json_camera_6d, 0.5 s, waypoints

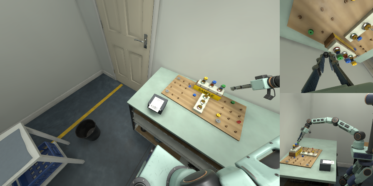R 712 -37 693, -8 11 99, -98 14 -10, 17. Base. Camera 672, 0 -62 -78
{"arm": {"position": [0.712, -0.037, 0.693], "rotation": [0.151, 0.983, -0.100, -0.985, 0.141, -0.100], "gripper": 0.017}, "base": [0.000, 0.000, 0.000]}

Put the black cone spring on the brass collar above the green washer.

{"arm": {"position": [0.606, -0.049, 0.675], "rotation": [0.148, 0.984, -0.099, -0.985, 0.137, -0.108], "gripper": 0.013}, "base": [0.000, 0.000, 0.000]}
